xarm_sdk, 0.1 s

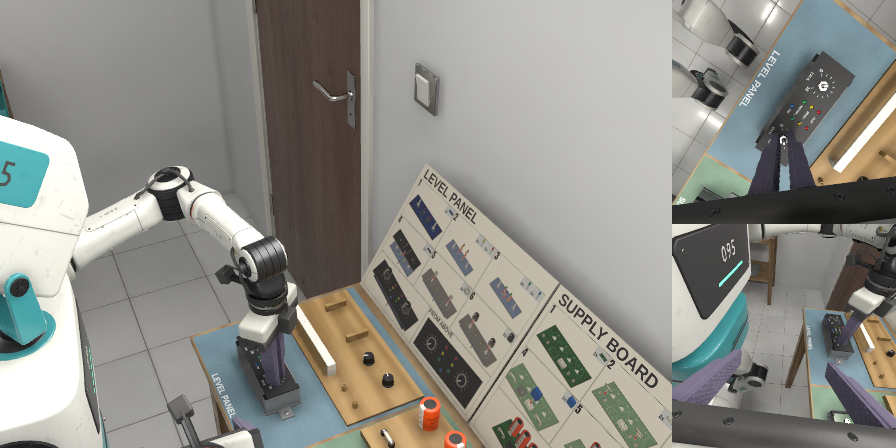R 264 -127 179, -4 79 -61, 100 5 0, 128. L 435 69 61, 0 0 -100, 66 75 0, 11. Camera 242 -866 1056, 26 77 -58, 94 -33 -2
right.set_servo_cartesian([263.8, -126.6, 179.1, -180.0, -52.1, 92.6])
right.set_gripper_position(850)
left.set_servo_cartesian([435.0, 69.1, 61.3, 179.8, 0.1, 138.4])
left.set_gripper_position(74)

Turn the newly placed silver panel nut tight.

right.set_servo_cartesian([263.9, -126.4, 179.1, -180.0, -52.1, 92.6])
left.set_servo_cartesian([435.0, 69.0, 61.5, 179.8, 0.1, 138.4])
left.set_gripper_position(173)
